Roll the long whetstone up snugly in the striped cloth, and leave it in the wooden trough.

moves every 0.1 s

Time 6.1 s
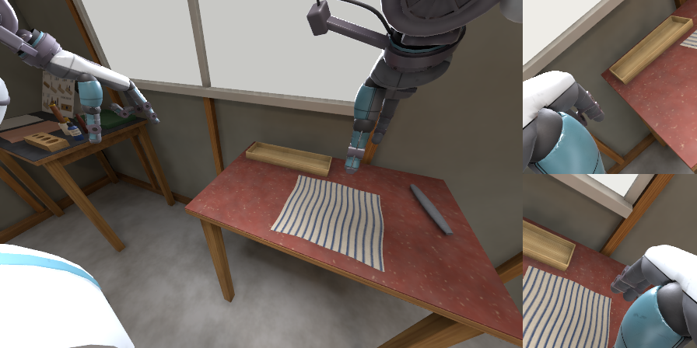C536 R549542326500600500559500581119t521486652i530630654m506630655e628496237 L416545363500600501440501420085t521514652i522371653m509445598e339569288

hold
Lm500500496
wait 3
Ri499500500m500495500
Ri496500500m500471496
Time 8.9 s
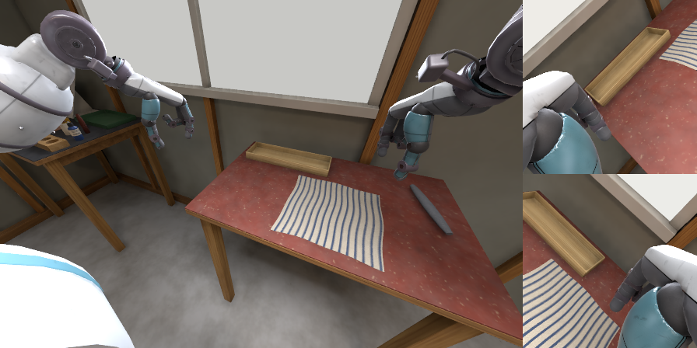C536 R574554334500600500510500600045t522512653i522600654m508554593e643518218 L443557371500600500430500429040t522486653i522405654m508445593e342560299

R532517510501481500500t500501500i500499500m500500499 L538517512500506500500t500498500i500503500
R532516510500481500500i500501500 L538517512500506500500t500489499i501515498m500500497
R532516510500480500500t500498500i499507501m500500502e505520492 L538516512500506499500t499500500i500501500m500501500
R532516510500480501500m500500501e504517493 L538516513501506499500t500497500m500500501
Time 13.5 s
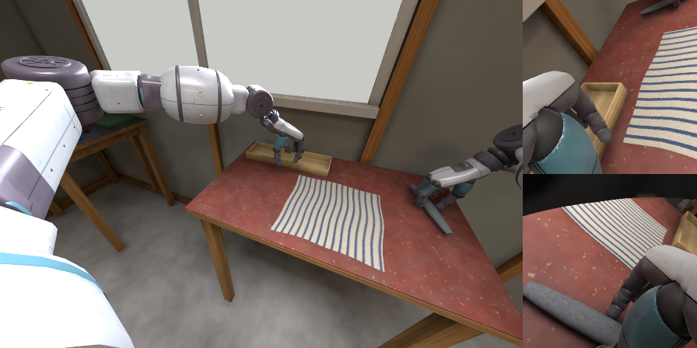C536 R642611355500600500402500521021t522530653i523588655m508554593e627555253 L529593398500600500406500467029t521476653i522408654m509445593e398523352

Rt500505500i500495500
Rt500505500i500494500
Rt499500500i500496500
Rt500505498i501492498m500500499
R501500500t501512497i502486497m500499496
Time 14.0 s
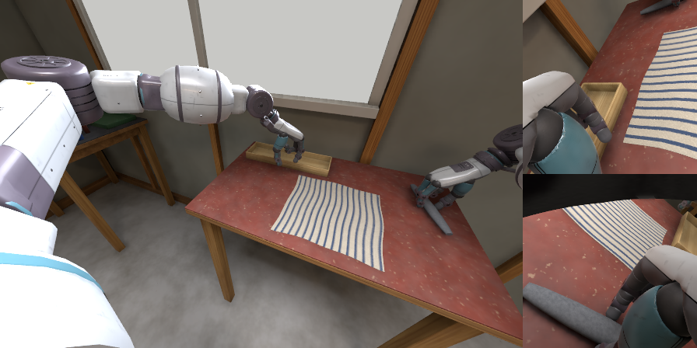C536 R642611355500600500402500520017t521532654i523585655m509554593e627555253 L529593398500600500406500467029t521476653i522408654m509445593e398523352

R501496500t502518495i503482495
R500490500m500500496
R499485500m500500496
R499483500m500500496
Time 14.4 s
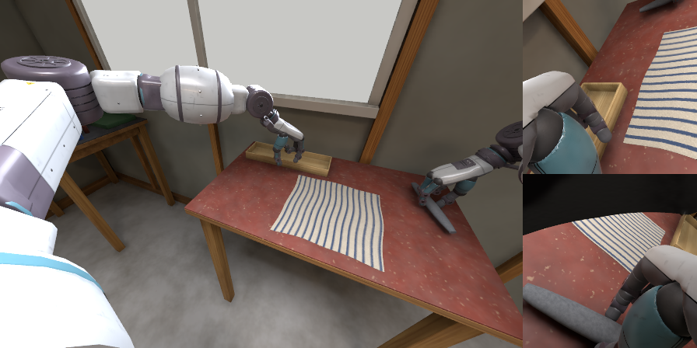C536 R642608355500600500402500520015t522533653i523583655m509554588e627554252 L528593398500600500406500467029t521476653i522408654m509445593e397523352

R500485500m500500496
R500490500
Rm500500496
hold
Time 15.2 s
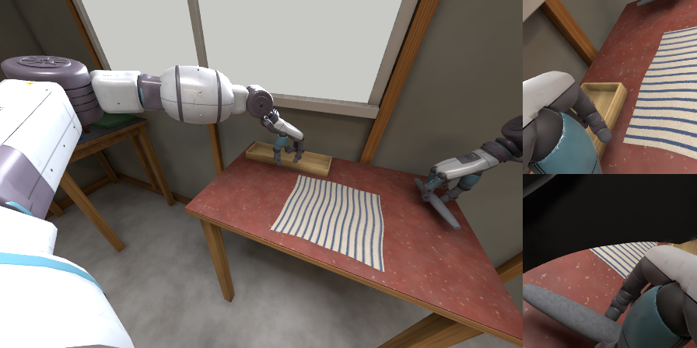C536 R642603355500600500402500520015t522533653i523583655m509554580e627552252 L528593398500600500405500468029t521476653i522408654m509445593e398523352

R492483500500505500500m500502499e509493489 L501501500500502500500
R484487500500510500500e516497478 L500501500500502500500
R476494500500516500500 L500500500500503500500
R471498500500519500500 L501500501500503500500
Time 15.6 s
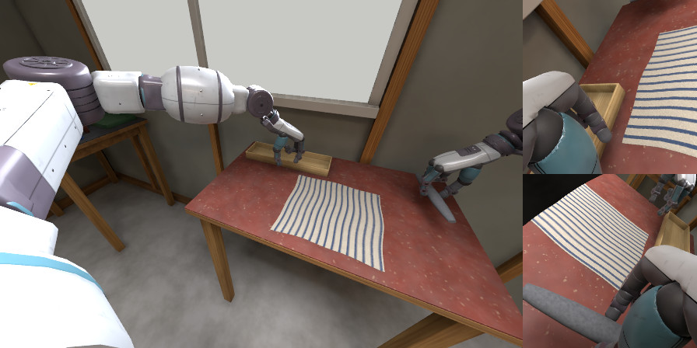C536 R638598355501600500405501530016t522533653i523583655m509556579e633550245 L529593398500600500405500470029t521476653i522408654m509445593e398523352

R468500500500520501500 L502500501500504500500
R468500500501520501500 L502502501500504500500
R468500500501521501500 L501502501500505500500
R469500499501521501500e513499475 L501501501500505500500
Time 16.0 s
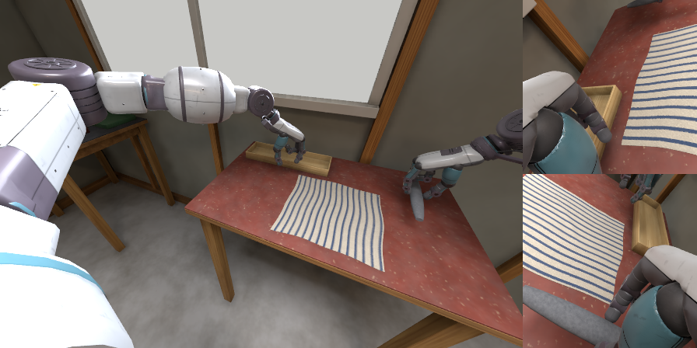C536 R624598355501600499419501558003t522542651i525574653m509556579e639553233 L529594398500600500403500477029t521476653i522408654m509445593e399524353

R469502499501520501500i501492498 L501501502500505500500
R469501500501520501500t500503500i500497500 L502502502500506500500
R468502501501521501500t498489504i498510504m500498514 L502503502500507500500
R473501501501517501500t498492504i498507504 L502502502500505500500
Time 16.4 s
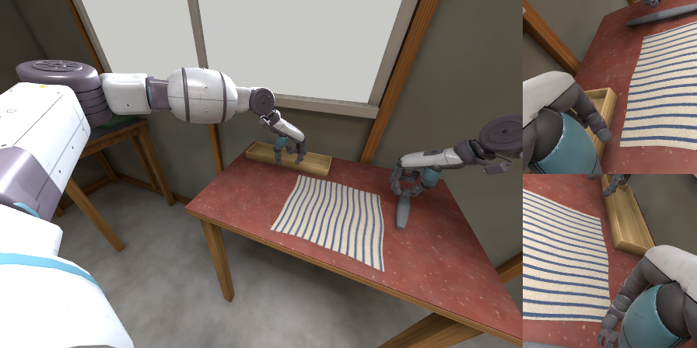C536 R613598356500600500436501577000t523549650i525567651m509556579e643551226 L530595399500600500401500484029t521476653i522408654m509445593e401525354

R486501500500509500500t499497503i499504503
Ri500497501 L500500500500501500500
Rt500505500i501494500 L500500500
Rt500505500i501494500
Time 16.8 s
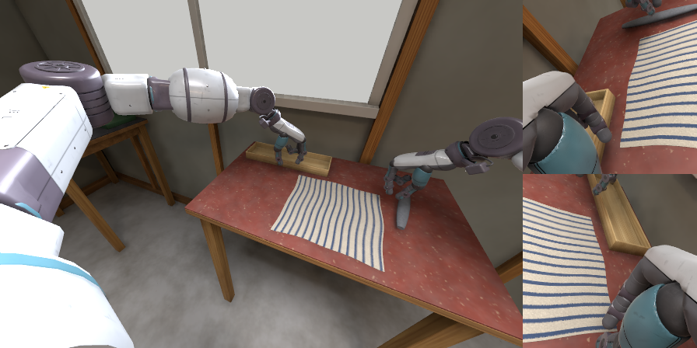C536 R608598356500600500445501584000t522544653i524572655m509554592e643550225 L530595400500600500401500488029t521476653i522408654m509445593e401525354

R500500500t500505500i501494500
R501500500t500497500i500504500
R503501500500498500500t500492500i499508499
R506502500500495500500t500489500i498513500
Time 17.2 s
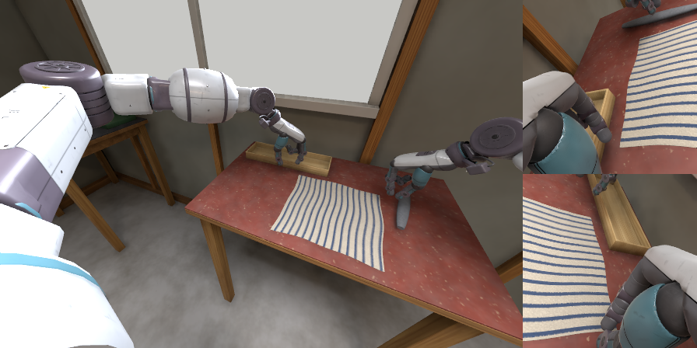C536 R608598356500600500445500583000t522544653i525571655m509554592e643551225 L530595400500600500401500487029t521476653i522408654m509445593e402525354

R509503499500492500500t500488500i498512500
R512503500500491500500t500488500i499512500
R513504499500490500500t500488500i499511499
R514504499500490500500t500489500i499511499
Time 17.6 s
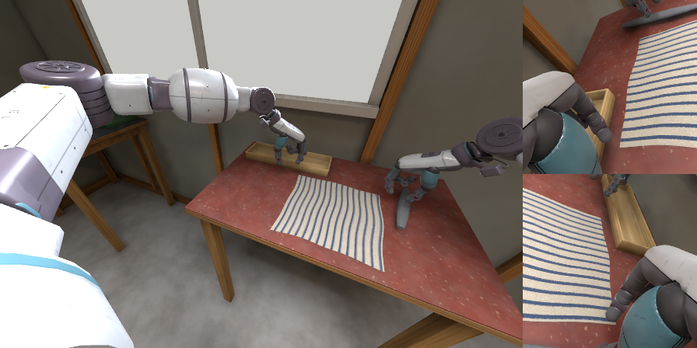C536 R612599355500600500435500576020t522530653i523586655m509554592e642553226 L530595399500600500401500487029t521476653i522408654m509445593e401525354

R514505499500489500500t500492500i499508500
R513503500500489500500
R512504500500490500500
R512503500500491500500
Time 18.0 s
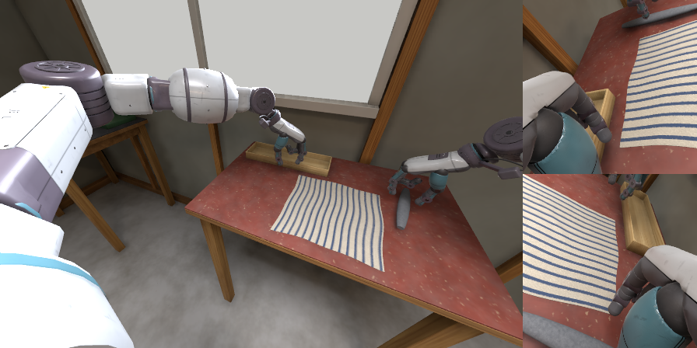C536 R618601355500600500424500565032t521522653i522594655m509554592e641555229 L530595399500600500401500487029t521476653i522408654m509445593e401525354

R510503499500493500500
R506502499499495500500
R503502500
R500500500500499500500e500496502
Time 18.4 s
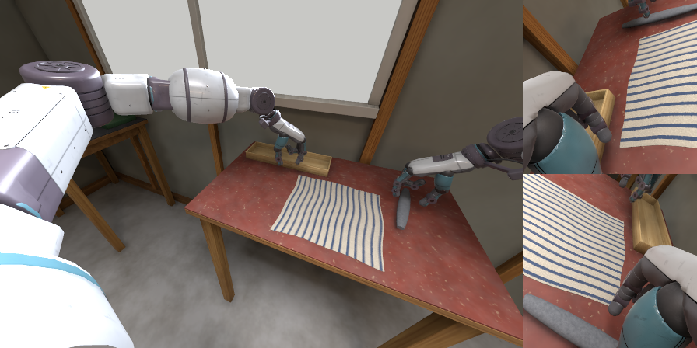C536 R621602355500600500419500559032t521522653i522594655m509554592e639556232 L530595400500600500401500487029t521476653i522408654m509445593e401525354

R500500500
hold
R500502500t500503500i500497500
R500508500t500505500i500496500
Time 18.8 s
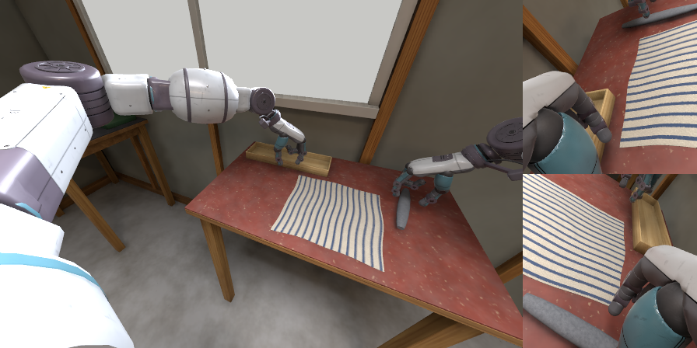C536 R621602355500600500419500559031t521522653i522594655m509554592e640555232 L530595400500600500401500487029t521476653i522408654m509445593e401525354

R500514500501500501500t500501500i500499500
R501519499501500502500t500501500i500499500
R501519499502500502500
R500516500
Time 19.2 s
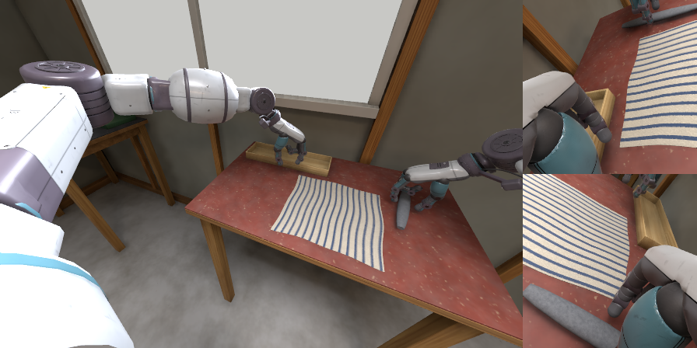C536 R621609355498600502419497559028t522525653i522591655m509554592e639560230 L530595400500600500401500487029t521476653i522408654m509445593e401525354

R500511500
R500505500
hold
hold
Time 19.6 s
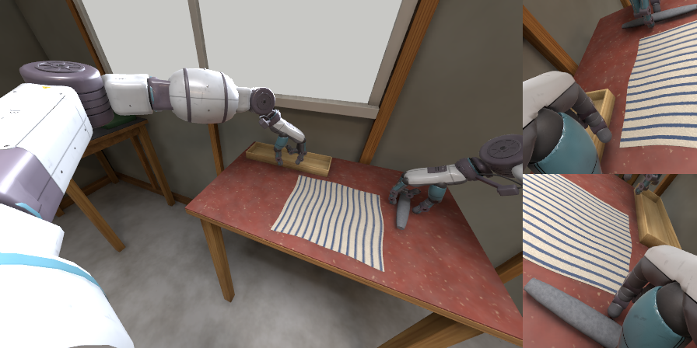C536 R621611355498600502419497559027t521525653i522591655m509554592e639561230 L530595400500600500401500487029t521476653i522408654m509445593e402525354

hold
R500502500500500501500t500502500i500497500
R500501500t500504500i501494500
hold
Rt500505500i501494500
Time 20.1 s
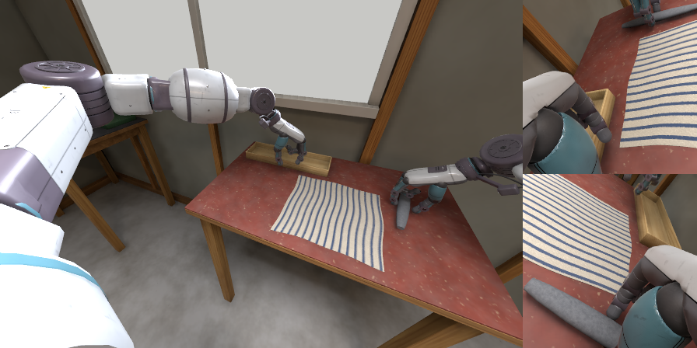C536 R621611355498600502419497559023t522527653i523587655m509554592e639561230 L530595400500600500401500487029t521476653i522408654m509445593e401525354

Rt500504500i500494500
Rt500504500i499500500
R500501500t500505500
Rt500501500i500498500
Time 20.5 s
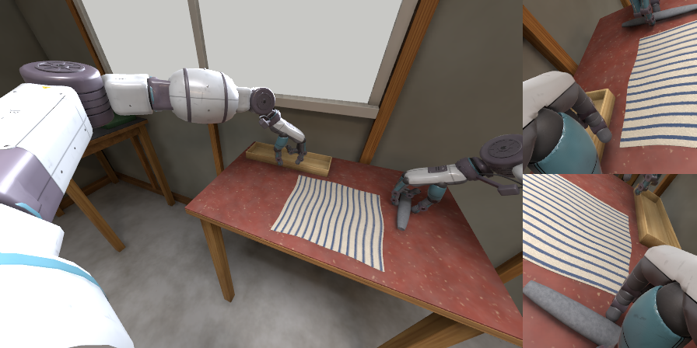C536 R621611355497600502419497559019t522530653i522585655m509554592e639561230 L530595400500600500401500487029t521476653i522408654m509445593e402525354

Rt500507498i501490498m500500499
Rt501513497i503483496m500500496
R499498501t501519495i503480494
R500495500i503482495m500500496
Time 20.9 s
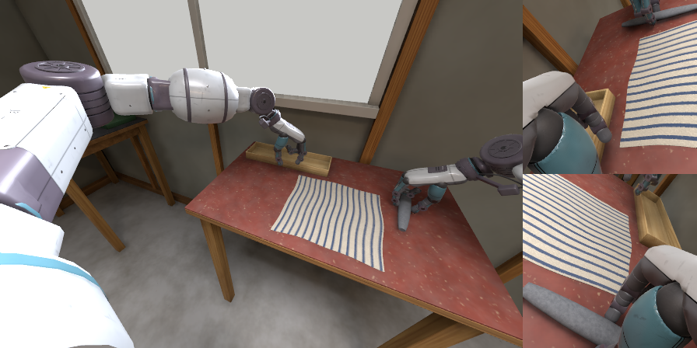C536 R621611355497600502419497559016t521531653i523581655m509554589e639561230 L530595400500600500401500487029t521476653i522408654m509445593e401525354

R500490500t502520495m500500496e502491500
R500485500m500500496e502490500
R500483500m500500496
R499484500
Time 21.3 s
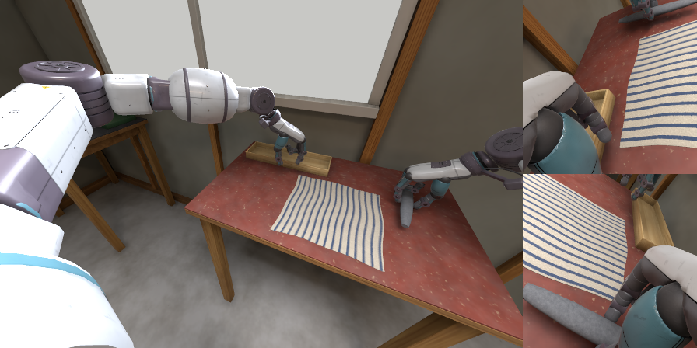C536 R621607355497600502419496559016t521532653i523581655m509554585e640558230 L530595399500600500401500487029t521476653i522408654m509445593e401525354

R500490500m500500496
hold
hold
R500499500m500501498
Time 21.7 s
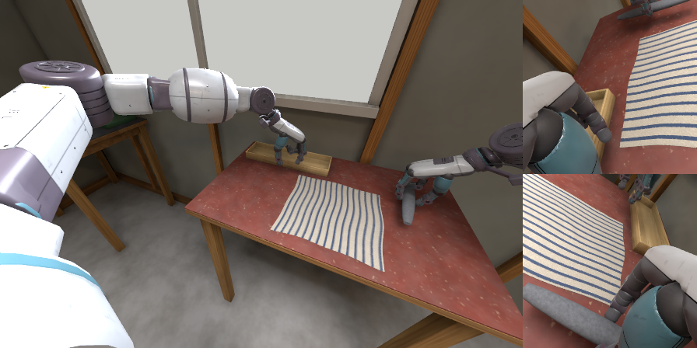C536 R621604355497600502419496559016t521532653i523581655m509554581e640557230 L530595399500600500401500487029t521476653i522408654m509445593e401525354

R499498500
R498492500500501500500 L500500500500501500500
R496488500500503500500
R489489500500507500500 L501500500500502500500
